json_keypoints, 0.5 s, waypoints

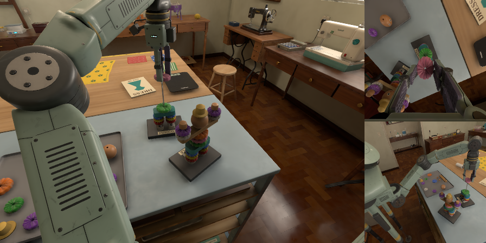R 738 -240 1095, 0 0 -100, 76 -65 0, 40. Base. Camera 231 -41 1338, 67 -37 -64, -48 -88 0
{"arm": {"points": [738.2, -240.0, 1214.5, 715.1, -220.4, 1094.6, 760.4, -259.1, 1094.4]}, "base": [0.0, 0.0, 0.000]}

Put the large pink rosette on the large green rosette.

{"arm": {"points": [741.5, -239.0, 1183.0, 720.3, -220.6, 1063.1, 762.6, -256.6, 1062.9]}, "base": [-0.1, 0.0, 0.000]}
